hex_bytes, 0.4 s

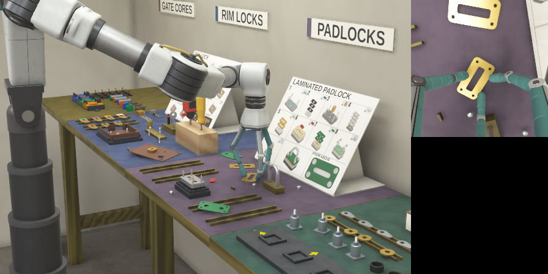R 138 615 1826, 0 100 0, 94 0 -34, 39, tips 0 -29 200, 20 15 198, -19 15 198. Base. Camera 628, 0 26 96, 100 1 0

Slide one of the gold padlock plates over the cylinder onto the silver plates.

71E7476C38068026BEDD3800800800800800800800800800800800800
